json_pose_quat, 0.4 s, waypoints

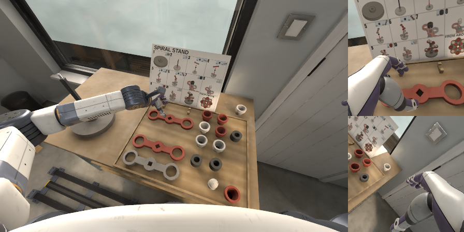R 304 -450 349, 0 0 -100, 100 0 0, 96, tips 15 -12 123, 21 106 124, 4 106 125, -13 107 122, -28 104 102. L 564 48 95, -1 -42 -91, -100 1 1, 70, tips 15 -4 125, 23 -89 126, 7 -89 125, -10 -40 66, -21 -39 59. Base. Head 0 52. Camera 125 0 593, 62 0 -79, 0 -100 0
{"right": {"position": [0.304, -0.450, 0.349], "rotation": [0.000, 0.707, 0.707, 0.000], "gripper": 0.096, "thumb": [0.015, -0.012, 0.123], "index": [0.021, 0.106, 0.124], "middle": [0.004, 0.106, 0.125], "ring": [-0.013, 0.107, 0.122], "little": [-0.028, 0.104, 0.102]}, "left": {"position": [0.564, 0.048, 0.095], "rotation": [0.157, 0.687, -0.694, 0.150], "gripper": 0.070, "thumb": [0.015, -0.004, 0.125], "index": [0.023, -0.089, 0.126], "middle": [0.007, -0.089, 0.125], "ring": [-0.010, -0.040, 0.066], "little": [-0.021, -0.039, 0.059]}, "base": [0.000, 0.000, 0.000], "head": [0.000, 0.908]}

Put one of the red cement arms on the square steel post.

{"left": {"position": [0.555, 0.027, 0.074], "rotation": [0.157, 0.688, -0.693, 0.150], "middle": [0.007, -0.090, 0.125]}}
